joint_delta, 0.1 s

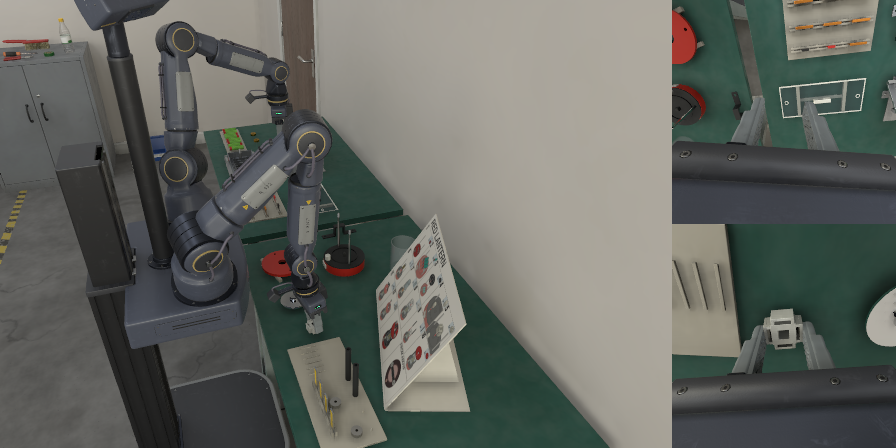R joints -13 50 -26 136 -8 -13 -6, 318 -212 26, 13 2 -99, -17 99 0, 37. L joints -22 7 -42 102 -15 66 -26, 381 371 308, 0 0 -100, 20 98 0, 40. Torso joints 585. Base. Camera 59 -1211 983, 26 81 -53, 95 -31 -1

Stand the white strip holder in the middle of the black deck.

R416457495488495586483495 B500500500
